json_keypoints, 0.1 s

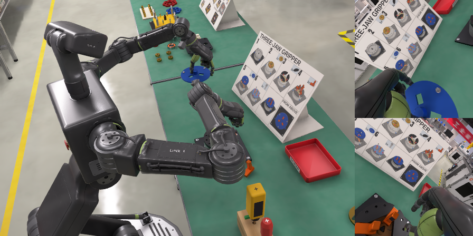R 478 -141 143, 4 0 -100, 99 -14 4, 15, tips 15 26 124, 15 69 125, 7 43 72, -10 41 65, -21 39 58. L 563 230 151, -14 10 -99, -80 57 17, 48, tips 15 -4 125, 15 -90 126, 6 -45 63, -10 -43 56, -22 -42 51. Base. Camera -41 -980 1003, 27 73 -63, 89 -44 -12
{"right": {"points": [472.9, -141.3, 262.7, 460.2, -138.2, 142.1, 494.9, -143.2, 143.4], "thumb": [15.0, 25.7, 124.0], "index": [15.2, 68.5, 125.1], "middle": [6.6, 43.0, 72.3], "ring": [-9.9, 40.9, 64.7], "little": [-21.4, 38.9, 58.4]}, "left": {"points": [579.3, 218.8, 269.8, 535.4, 249.7, 157.1, 590.5, 210.7, 145.8], "thumb": [15.1, -3.8, 124.8], "index": [14.9, -89.7, 125.6], "middle": [6.3, -44.7, 62.8], "ring": [-10.4, -42.7, 56.3], "little": [-21.8, -41.6, 51.4]}, "base": [0.0, 0.0, 0.000]}

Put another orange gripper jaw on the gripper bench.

{"right": {"points": [478.6, -111.5, 261.2, 460.8, -106.8, 141.4, 494.8, -115.4, 141.1], "thumb": [15.0, 25.8, 124.0], "index": [14.8, 67.9, 124.8], "middle": [6.6, 43.1, 73.6], "ring": [-9.9, 40.8, 64.9], "little": [-21.1, 39.0, 58.6]}, "left": {"points": [579.2, 219.4, 270.4, 541.2, 246.1, 156.6, 584.2, 215.6, 147.6], "thumb": [15.7, -23.0, 124.6], "index": [16.1, -68.3, 124.6], "middle": [6.3, -44.8, 62.7], "ring": [-10.6, -43.0, 56.1], "little": [-21.2, -40.9, 51.5]}, "base": [-0.1, -0.2, 0.000]}
